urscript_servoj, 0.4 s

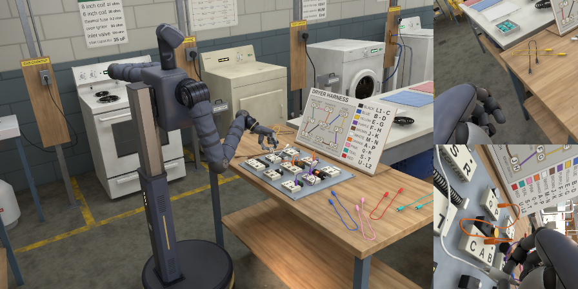R joints 5 13 -26 121 -41 -108 15, 423 -280 105, -17 -60 -78, 94 -33 4, 1, tips 19 35 106, 19 56 109, 7 46 62, -10 44 56, -22 42 51. L joints 80 121 -84 123 119 -51 -12, 320 432 271, -6 -33 -94, -99 17 0, 13, tips 17 -27 106, 18 -67 108, 6 -44 74, -10 -40 66, -21 -39 60. Torso joints 816. Base. Camera -594 -1679 865, 42 82 -38, 87 -49 -8
servoj([0.0875, 0.2214, -0.4481, 2.1160, -0.7224, -1.8777, 0.2644]) # right
rq_move(253) # right
set_thumb([0.019, 0.035, 0.106]) # right
set_index([0.019, 0.056, 0.109]) # right
set_middle([0.007, 0.046, 0.062]) # right
set_ring([-0.010, 0.044, 0.056]) # right
set_little([-0.022, 0.042, 0.051]) # right
servoj([1.3888, 2.1083, -1.4664, 2.1398, 2.0853, -0.8930, -0.2044]) # left
rq_move(219) # left
set_thumb([0.017, -0.027, 0.106]) # left
set_index([0.018, -0.067, 0.108]) # left
set_middle([0.006, -0.044, 0.074]) # left
set_ring([-0.010, -0.040, 0.066]) # left
set_little([-0.021, -0.039, 0.060]) # left
set_torso([0.816])
set_base([0.000, 0.000, 0.0000])

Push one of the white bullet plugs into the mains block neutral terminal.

servoj([-0.0674, 0.2719, -0.6212, 2.1286, -0.9367, -1.6925, 0.1419]) # right
rq_move(255) # right
set_thumb([0.019, 0.046, 0.101]) # right
set_index([0.020, 0.045, 0.102]) # right
set_middle([0.007, 0.046, 0.063]) # right
set_little([-0.021, 0.042, 0.051]) # right
servoj([1.3881, 2.1076, -1.4690, 2.1407, 2.0835, -0.8896, -0.2041]) # left
set_ring([-0.010, -0.040, 0.065]) # left
set_little([-0.021, -0.039, 0.059]) # left
set_torso([0.817])
